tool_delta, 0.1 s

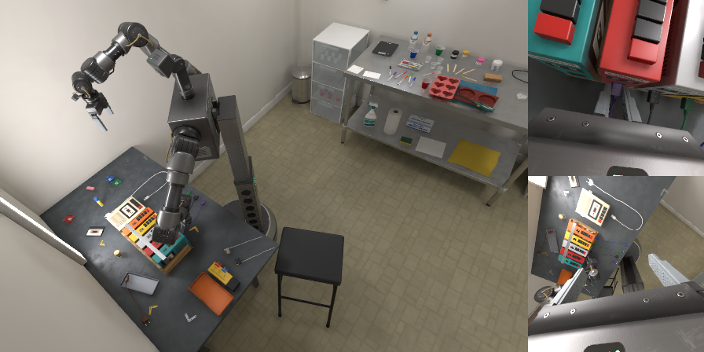R -835 854 1076, 0 100 0, -8 0 100, 110. L -623 1453 795, -31 86 -40, -79 0 62, 18. Base. Camera 1511, -8 78 62, 100 10 0

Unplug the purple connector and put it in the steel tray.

R499501500500500500500 L484499490500499500482 B500500500
